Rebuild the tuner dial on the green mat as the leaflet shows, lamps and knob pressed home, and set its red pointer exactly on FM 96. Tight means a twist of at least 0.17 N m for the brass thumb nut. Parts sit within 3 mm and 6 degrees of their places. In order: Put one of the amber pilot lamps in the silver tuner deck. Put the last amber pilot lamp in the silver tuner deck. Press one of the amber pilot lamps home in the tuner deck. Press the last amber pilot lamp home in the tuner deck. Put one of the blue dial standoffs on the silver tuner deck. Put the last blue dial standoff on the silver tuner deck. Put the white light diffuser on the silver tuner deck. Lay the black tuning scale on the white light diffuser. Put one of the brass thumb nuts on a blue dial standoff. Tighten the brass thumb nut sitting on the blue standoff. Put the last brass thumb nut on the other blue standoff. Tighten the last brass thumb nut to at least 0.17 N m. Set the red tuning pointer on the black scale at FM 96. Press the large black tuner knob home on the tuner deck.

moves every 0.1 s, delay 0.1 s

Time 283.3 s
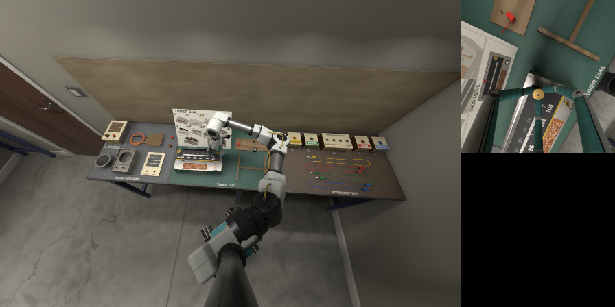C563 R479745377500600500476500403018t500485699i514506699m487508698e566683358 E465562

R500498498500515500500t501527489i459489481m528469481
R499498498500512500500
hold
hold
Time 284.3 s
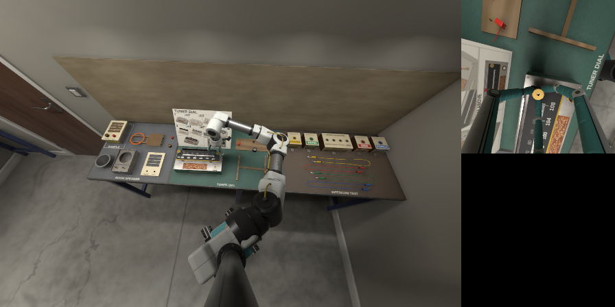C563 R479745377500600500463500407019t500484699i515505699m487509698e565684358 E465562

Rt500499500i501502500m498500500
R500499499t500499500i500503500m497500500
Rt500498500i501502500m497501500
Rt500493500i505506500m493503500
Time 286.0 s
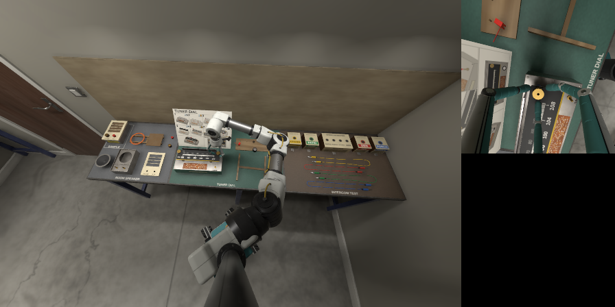C562 R480745377500600500462499407037t500475699i522512699m478512699e566684358 E465562

R503486501t500511497i485492496m515492496
R508482505t500527490i467481485m534481485
R519481515501501499500t500504499i496498499m505497499
R533484526t500490504i512507505m490506504
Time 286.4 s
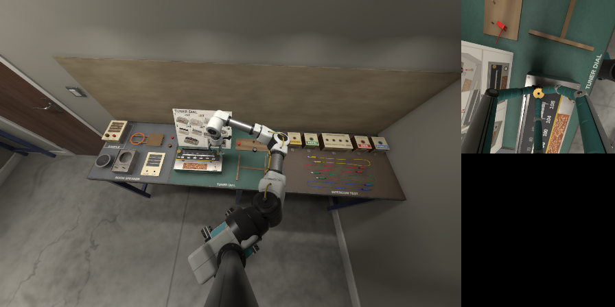C562 R481741378500600500462500407000t500493694i504501693m495502694e568682359 E465562

R548490538501502499500m486509505
R558495547501502499500t500494502
R562504550501502499500
R561513549501502499500
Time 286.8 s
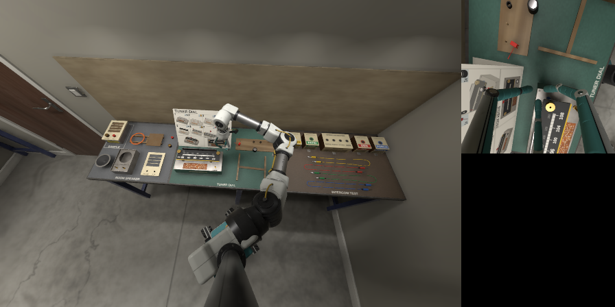C562 R496739391501600500460501408030t500479699i518511699m482511699e578677355 E465562

R555529544501503499500
R548542538502503499500
R538549530
R529548522502502499500
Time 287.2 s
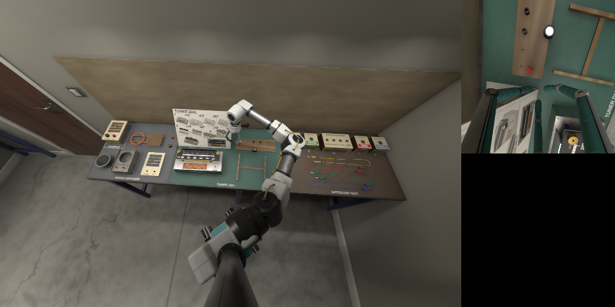C562 R512748405501600501458501409030t500479699i518511700m481511699e584678352 E465562

R518538514
R510526507
R504515502
R501508500
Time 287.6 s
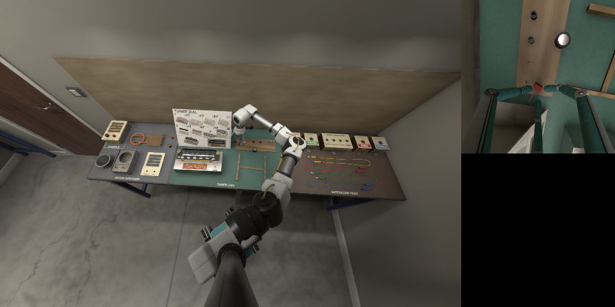C563 R518760410502600502457502410030t500479699i518511700m481511699e584680350 E465562

R500504499
hold
hold
hold
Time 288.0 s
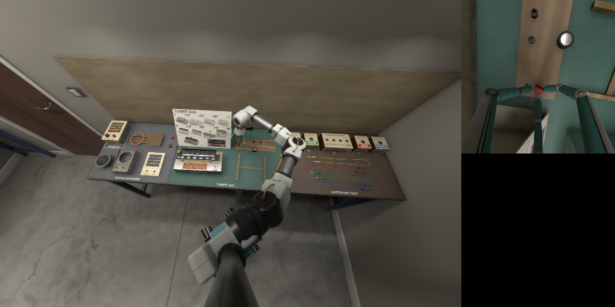C563 R519762410502600502456503410030t500479699i518511700m481511699e584681350 E465562

hold
R500501499499499500500
R501504499498498501500
R501507499498498502500
R501509499
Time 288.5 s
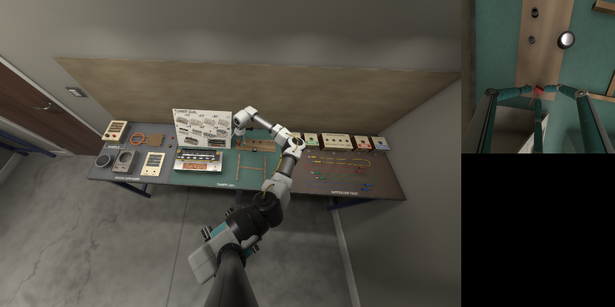C563 R519764410501600501458501409030t500479699i518511700m481511699e584681350 E465562

R501508499499499501500
R500506499
hold
R499501498
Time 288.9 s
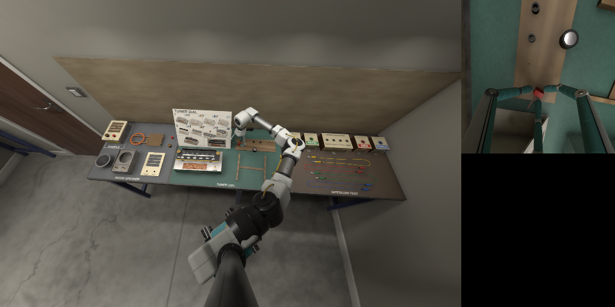C563 R519766410500600500458500409030t500479699i518511700m481511699e584682350 E465562

hold
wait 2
Rt500503500i498498500m502499500
Rt500505500i496497500m504498500
Rt500505500i496497500
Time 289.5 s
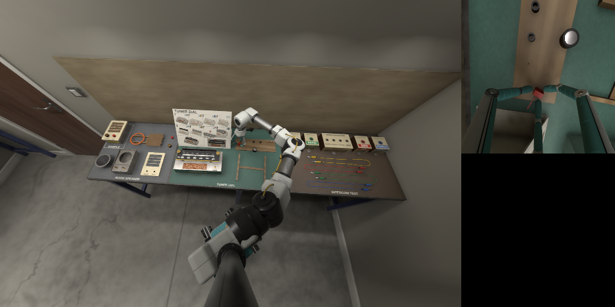C563 R519767410500600500459500409026t500482699i516509700m483510699e584682350 E465562

Rt500505500i495498500m504498500
Rt500504500i496498500m504498500
Rm503498500
Rt500503499i496497499m503498499
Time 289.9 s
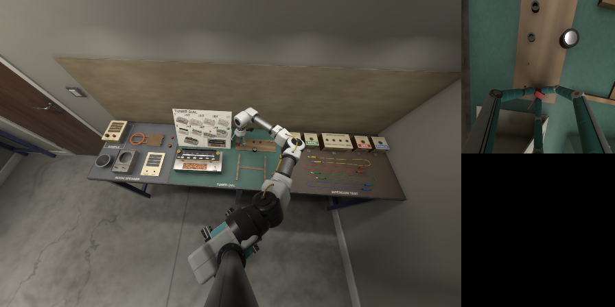C563 R519767410500600500459500409015t500487700i512507700m487508699e584682350 E465562

Rt500507498i491495497m508495497
hold
Rt500506498m508495497
hold
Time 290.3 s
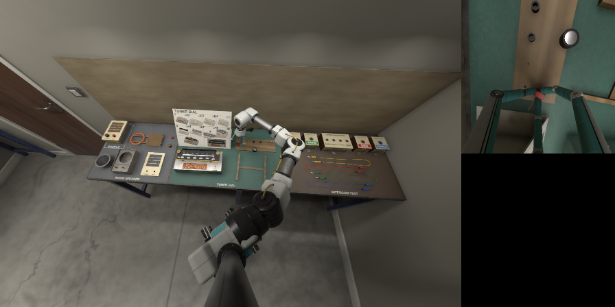C563 R519767410500600500459500409012t500489699i510506699m488507699e584682350 E465562

Ri492496497m508496498
hold
hold
R500495499
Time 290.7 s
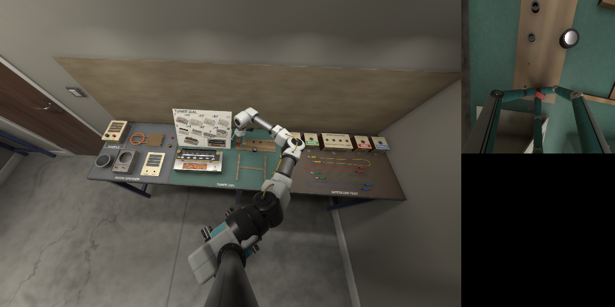C563 R519767410500600500459500409011t500490699i510506699m488506699e584682350 E465562

R500490499t500503499m507498497
R500481499i493497497
R500473498m506499498
R499466497i492496497m507498498
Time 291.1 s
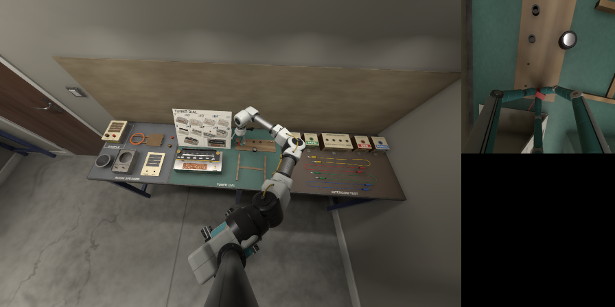C563 R519762410500600500459500409012t500489699i510506699m489507699e585681350 E465562

R500461495500498500500t500504499i491496497m508497498
R499456487500494500500
R499452476500488500500
R498448459500480500500
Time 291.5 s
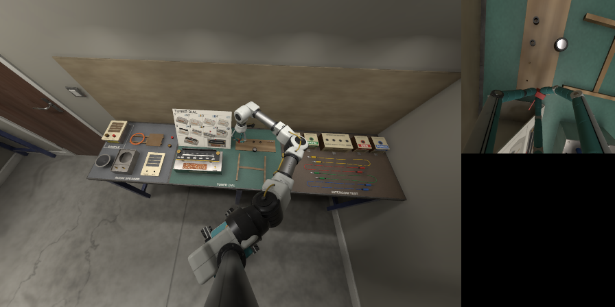C563 R519750407500600500463500407011t500490699i510506699m489507699e587677350 E465562

R498444447500473500500
R497442437499468500500
R496442433499466500500
R493444433499465500500
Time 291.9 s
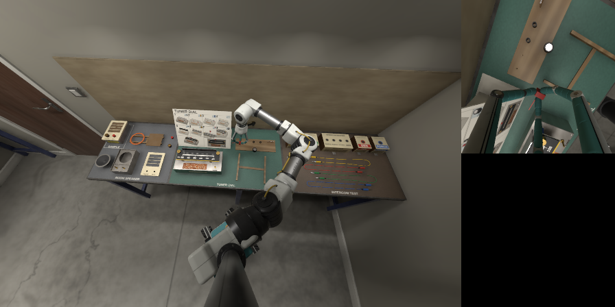C562 R518732390500600501494501400011t500490699i510506699m489507699e595670346 E465562

R487448435499464500500
R474458442499464500500t500503499i492497497m508498497e493494506
R458470451499465500500e474503519
R440483463499465499500e454511531
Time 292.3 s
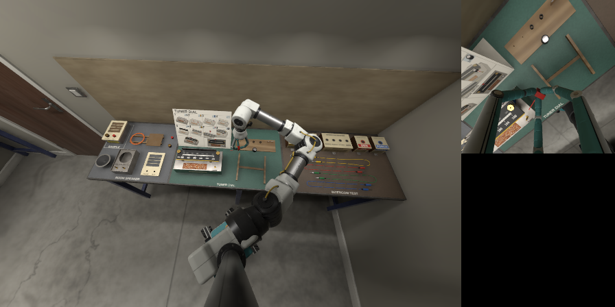C562 R511718372500600501532501405011t500490699i511506699m489507699e593667347 E465562

R428493473499465499500i490496497m508497497e441511536
R422502486499465500500t500504499e435502535
R420509498500465500500e434500531
R422516512500465500500m509497497e433501526
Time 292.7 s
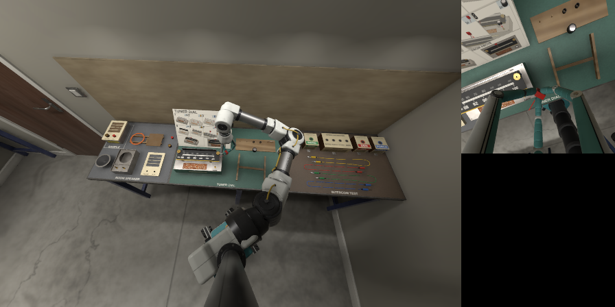C562 R489718366500600499566499425011t500490699i510506699m489507699e573670359 E465562

R423521523500465501500t500503499i491497497
R424524530500465501500m508498498
R425526533501465501500t500502499i492497497m507498498
R426526533501466501500
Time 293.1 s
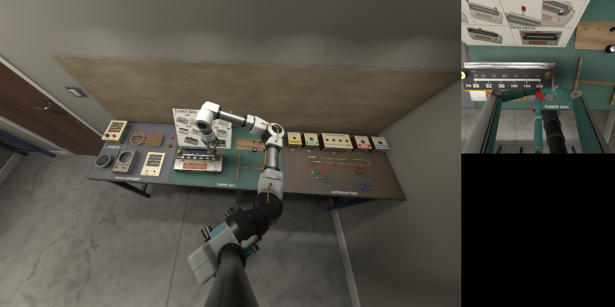C563 R465725374501600499589499455012t500490699i510506699m489507699e550671365 E465562

R428526532501467501500
R437524528501471501500t500503499i490497496m509497497
R448521523501476501500
R466516515502483501500
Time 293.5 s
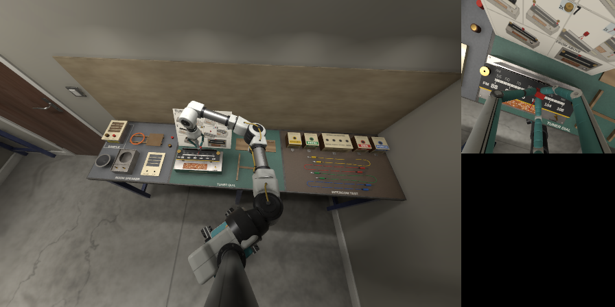C563 R444733383501600498599499487011t500489698i510506699m489507699e530673365 E465562

R481512508
R491508503
R497505501
R499503500
